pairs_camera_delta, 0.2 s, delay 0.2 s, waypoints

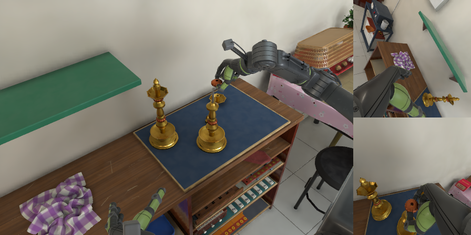R 137 -112 938, -47 68 57, -1 -64 77, 19, tips 17 23 107, 17 69 108, 6 45 63, -10 42 56, -22 42 51. L -84 178 577, 8 -47 88, 88 -38 -28, 96, tips 15 12 123, 21 -106 124, 4 -106 125, -13 -107 122, -28 -104 102. Base. Camera 841, -6 -75 -66

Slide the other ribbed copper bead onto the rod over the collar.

R: position x=-10 y=+5 z=+4 rotation rx=+0.5 ry=-0.3 rz=+0.3 grip=-16 thumb thumb_x=+1 thumb_y=+15 thumb_z=-6 index index_x=+3 index_y=-16 index_z=-7 middle middle_x=+0 middle_y=+0 middle_z=+0 ring ring_x=+0 ring_y=+0 ring_z=+0 little little_x=+1 little_y=-1 little_z=+1 | L: position x=+1 y=+0 z=+0 rotation rx=+0.0 ry=+0.0 rz=+0.1 | base forward=+0 left=+0 turn_left=+0.0
